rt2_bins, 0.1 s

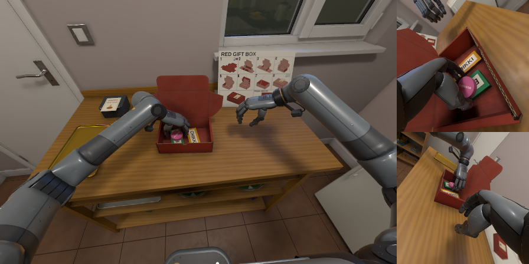R 564 -236 984, 6 16 -99, 39 91 17, 30, tips 17 24 124, 26 70 125, 6 70 124, -15 71 121. L 604 62 889, 13 7 -99, -16 99 5, 64, tips 16 -6 124, 27 -87 125, 6 -87 125, -16 -86 121. Base. Head -4 47. Camera 130 -6 1403, 68 -5 -73, -7 -100 0

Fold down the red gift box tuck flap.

0 129 135 131 126 128 130 176 128 128 128 128 128 128 128 128 128 128 128 128 128 128 137 128 128 128 84 128 128 128 128 128 128 128 128 128 128 128 128 128 128 128 128 128
